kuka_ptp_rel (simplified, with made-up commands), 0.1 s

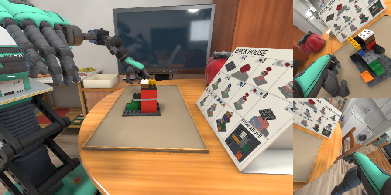R joints 99 50 -71 122 -117 93 -112, 498 -117 239, 0 0 -100, 100 -1 0, 96, tips 15 -12 123, 21 106 124, 4 107 126, -13 107 122, -28 104 102. L joints 95 92 -94 137 47 -73 77, 435 334 99, -1 1 -100, -91 -41 1, 25, tips 16 -19 107, 16 -74 107, 6 -44 74, -10 -40 66, -21 -39 60. Torso joints 189. Base. Camera 778 -288 287, -40 85 -34, 91 42 -3

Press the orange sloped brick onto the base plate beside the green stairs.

END
